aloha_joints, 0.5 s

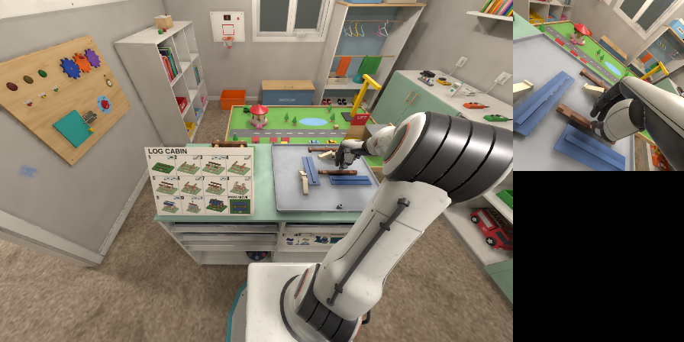R joints 34 20 106 35 34 -77, 619 -270 70, 0 0 -100, 100 0 0, 6, tips 22 53 176, 33 80 178, 9 81 177, -14 57 93, -30 56 84. Torso joints 427. Base. Head 0 48. Camera 20 155 692, 67 0 -74, 0 -100 0
[0.602, 0.347, 1.842, 0.608, 0.602, -1.343, 0.04, 0.022, 0.053, 0.176, 0.033, 0.080, 0.178, 0.009, 0.081, 0.177, -0.014, 0.057, 0.093, -0.030, 0.056, 0.084, 0.427, 0.000, 0.000, 0.000, 0.001, 0.837]

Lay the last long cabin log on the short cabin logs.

[0.602, 0.347, 1.842, 0.608, 0.602, -1.343, 0.06, 0.022, 0.051, 0.177, 0.034, 0.081, 0.178, 0.009, 0.082, 0.178, -0.014, 0.057, 0.094, -0.030, 0.056, 0.085, 0.427, 0.000, 0.000, 0.000, -0.001, 0.836]
